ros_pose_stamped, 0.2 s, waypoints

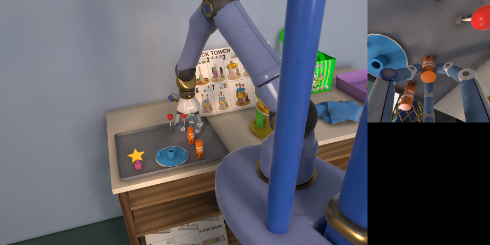R 515 36 69, 0 -1 -100, -18 -98 1, 29, tips 0 -22 146, 19 11 147, -20 12 147. Base. Camera -363 517 711, 76 -39 -52, -50 -86 -7
pose: {position: {x: 0.5149, y: 0.0360, z: 0.0690}, orientation: {x: 0.996, y: -0.088, z: -0.002, w: 0.004}}
gripper: {position: 0.0289}
thumb: {thumb_x: 0.0000, thumb_y: -0.0221, thumb_z: 0.1464}
index: {index_x: 0.0191, index_y: 0.0108, index_z: 0.1466}
middle: {middle_x: -0.0202, middle_y: 0.0118, middle_z: 0.1465}
base: {forward: 0.0000, left: 0.0000, turn_left: 0.000}

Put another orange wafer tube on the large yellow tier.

pose: {position: {x: 0.5150, y: 0.0361, z: 0.0667}, orientation: {x: 0.996, y: -0.088, z: -0.001, w: 0.004}}
gripper: {position: 0.0207}
thumb: {thumb_x: 0.0000, thumb_y: -0.0171, thumb_z: 0.1464}
index: {index_x: 0.0152, index_y: 0.0093, index_z: 0.1467}
middle: {middle_x: -0.0162, middle_y: 0.0088, middle_z: 0.1465}
base: {forward: 0.0002, left: 0.0001, turn_left: 0.000}
